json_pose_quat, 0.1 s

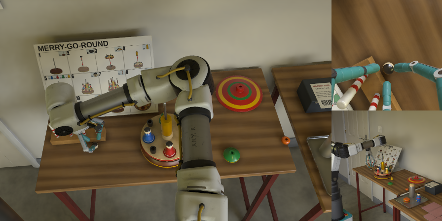R 546 51 42, 10 -7 -99, -43 90 -11, 29, tips 0 -21 200, 18 10 199, -18 11 199. Base. Camera -40 -152 979, 58 -7 -81, -18 -98 -4
{"arm": {"position": [0.546, 0.051, 0.042], "rotation": [0.041, -0.224, 0.973, -0.045], "gripper": 0.029, "thumb": [0.000, -0.021, 0.200], "index": [0.018, 0.010, 0.199], "middle": [-0.018, 0.011, 0.199]}, "base": [0.000, 0.000, 0.000]}

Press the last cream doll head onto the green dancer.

{"arm": {"position": [0.546, 0.050, 0.021], "rotation": [0.040, -0.224, 0.973, -0.045], "middle": [-0.017, 0.011, 0.199]}}
